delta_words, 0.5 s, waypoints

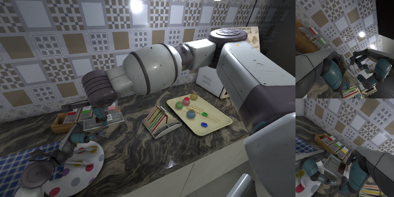R -200 393 393, 1 100 1, -42 0 91, 29, tips 24 24 133, 24 92 135, 9 54 93. L -221 427 383, 92 -2 38, 38 0 -93, 51, tips 20 -22 153, 30 -94 154, 5 -94 154. Base. Head -34 35. Camera 595, 0 57 82, 100 0 0

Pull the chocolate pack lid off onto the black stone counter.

R right 1 down 5 near 1 tipaway 0 close 17t502521494i503481494m500500496 L up 2 tipaway 0 close 15t506461489i500525494m501514496 B500500500
